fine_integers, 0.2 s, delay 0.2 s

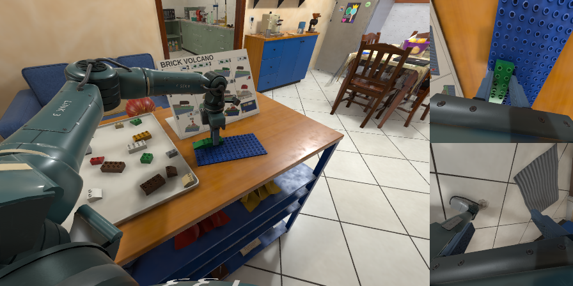R 6 -339 481, -43 0 -90, -69 -64 33, 110. L 557 308 893, 1 0 -100, -71 -70 -1, 30. Base. Head 30 39. Camera 103 43 1294, 67 39 -63, 50 -86 0
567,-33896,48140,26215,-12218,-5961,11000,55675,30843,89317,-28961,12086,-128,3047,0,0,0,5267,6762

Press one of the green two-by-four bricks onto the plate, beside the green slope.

567,-33893,48123,26211,-12217,-5967,11000,55637,30914,87181,-28981,12111,-135,133,-12,5,3,5259,6760
